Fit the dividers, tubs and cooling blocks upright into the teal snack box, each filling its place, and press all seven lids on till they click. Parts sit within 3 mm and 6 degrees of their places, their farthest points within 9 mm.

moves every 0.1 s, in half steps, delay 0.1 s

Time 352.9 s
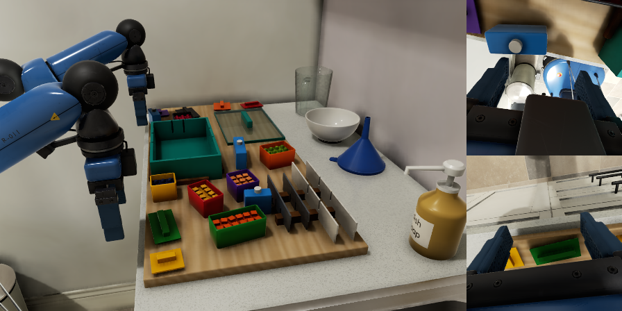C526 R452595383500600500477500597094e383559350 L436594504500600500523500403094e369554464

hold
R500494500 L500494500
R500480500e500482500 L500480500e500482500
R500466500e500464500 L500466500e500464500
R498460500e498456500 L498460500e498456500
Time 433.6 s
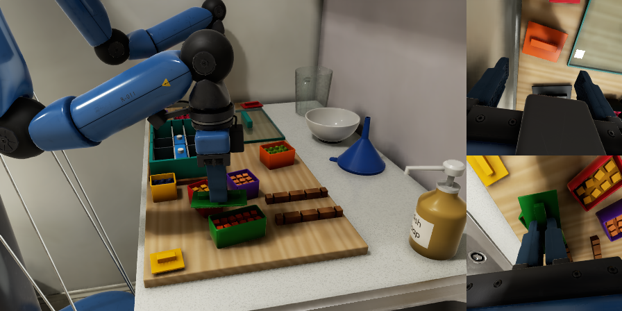C526 R498585384503600500492500600010e421553388 L488586551500600500519500402094e419545514

R524500497500466502500
R510500497500482500500
hold
R500498500
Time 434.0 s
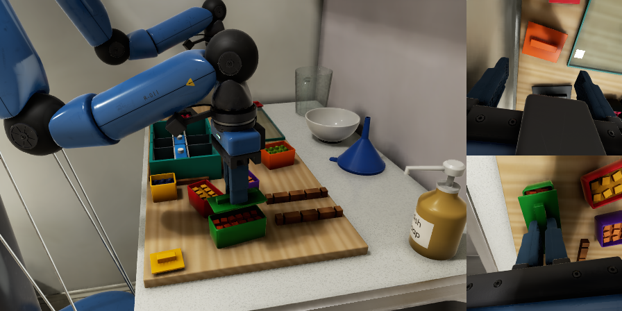C526 R504585383502600500464501593010e427552388 L488586551500600500519500402094e419545514

hold
hold
R500504500500500502500
R500508500500500504500
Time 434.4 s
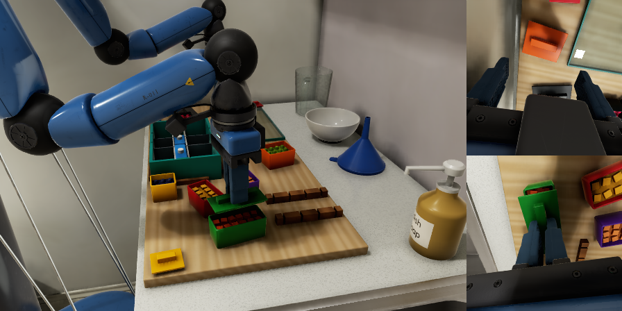C526 R504585383502600500464501593010e427552388 L488586551500600500519500402094e419545514

R500514500
R500522500
R500526500
R498522500
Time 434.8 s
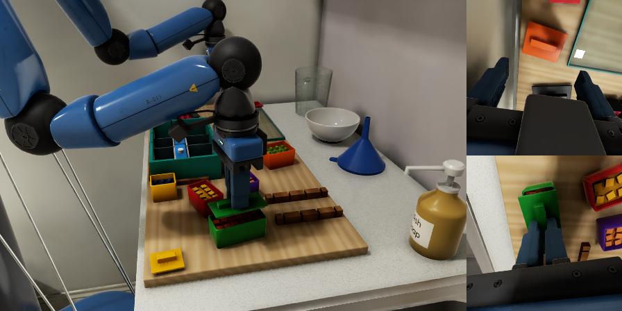C526 R504588383500600500463500593010e427552388 L488586551500600500519500402094e419545514

R500518500
R500512500
R500510500
R500510500
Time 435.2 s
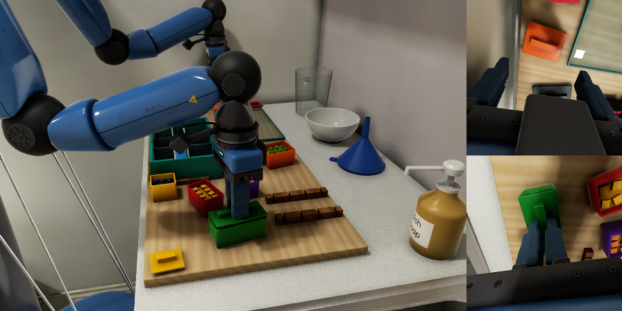C526 R504592383500600500463500593010e426552388 L488586551500600500519500402094e419545514

R498514500
R500520500
R500526498
R500532498500500502500
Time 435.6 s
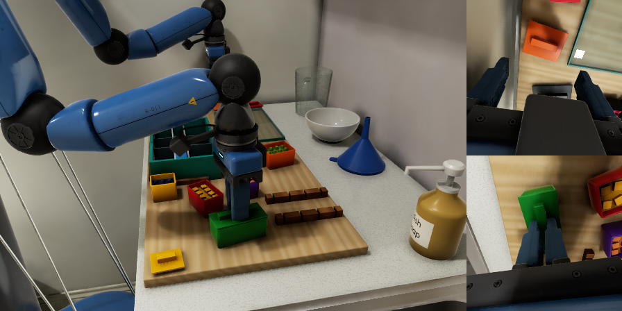C526 R504593384501600500464500593010e426552388 L487585551500600500519500402094e419545514

R498536498
R498536498
hold
hold
R498528498
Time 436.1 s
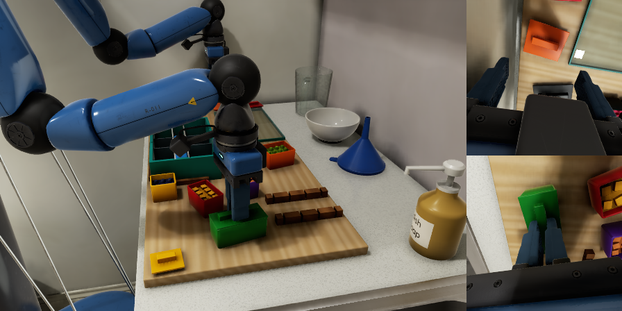C526 R504593384501600500464501593010e427552388 L487586551500600500519500402094e419545514

R498514498
R498484500
R496448502500498500500
R483418515499490486500
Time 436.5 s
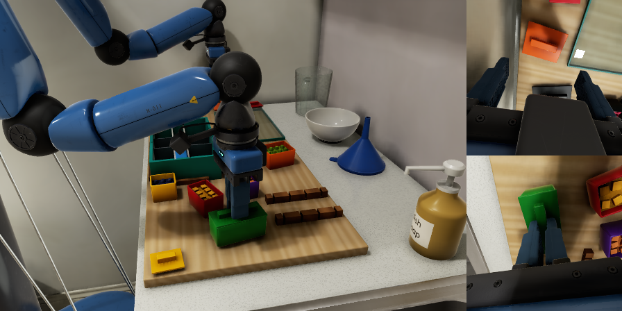C526 R504591384500600500463500593010e426552388 L488586550500600500519500402094e419545514

R464414534499478474500
R441432561497458474500
R427454584497440480500
R423476597495432488500
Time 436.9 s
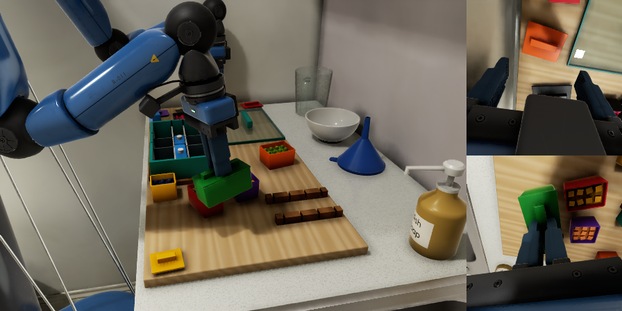C526 R495575393517599500443510582010e417554389 L488585551500600500519500402094e419545514

R426494600496430496500
R428504600496428500500
R428506602494426500500
R428506602494428502500
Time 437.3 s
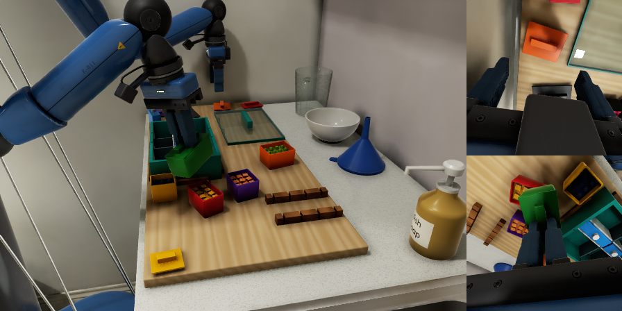C526 R479573415519598506410515541010e403554388 L488586551500600500519500402094e419545514

R427508598496430502500
R437508586496438502500
R448508571498450502500
R469506546500468502500
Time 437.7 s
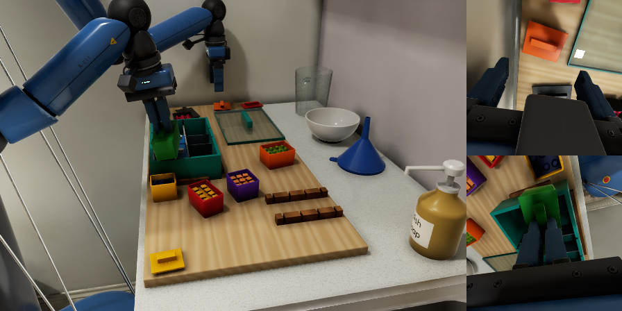C526 R464575435514599510401515493010e401554386 L488586551500600500519500402094e419545514

R485502523500484500500
R494500508500494500500
hold
R498500500
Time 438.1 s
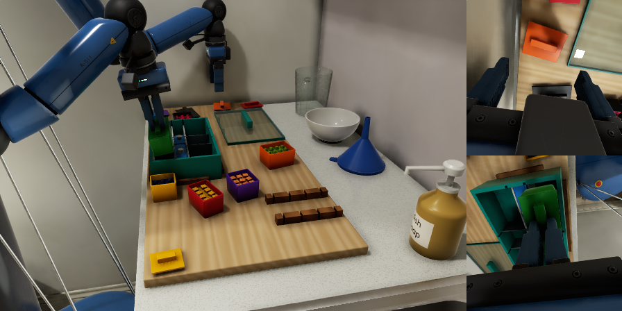C526 R461575440513599511403514482010e401554386 L488586551500600500519500402094e419545514

hold
hold
R500504500
R502510500498498502500
R502518500496498504500
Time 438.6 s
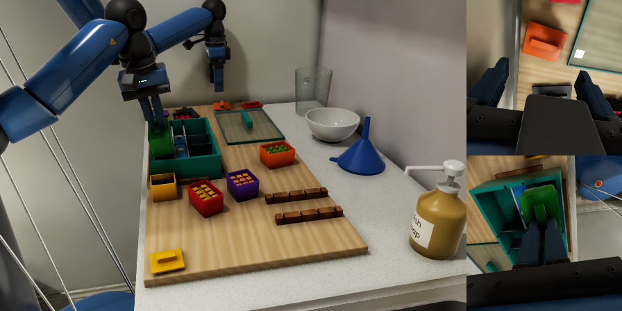C526 R461576440512599511403514482010e401554386 L488586551500600500519500402094e419545514

R502526502494500506500
R502530502492500508500
R502530502492500508500
R502530502492500508500
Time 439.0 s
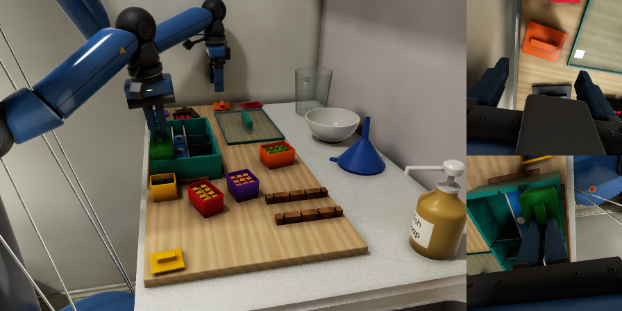C526 R462582440507600506402508481010e403554387 L488586551500600500519500402094e419545514

R502532502492500508500
R502530502492500508500
R502526502
R500522502498500502500
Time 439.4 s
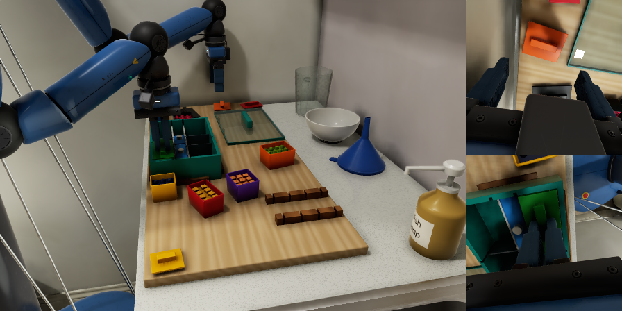C526 R462589441501600500402501481010e405554389 L488586551500600500519500402094e419545514

R500516500
R500510500
hold
hold
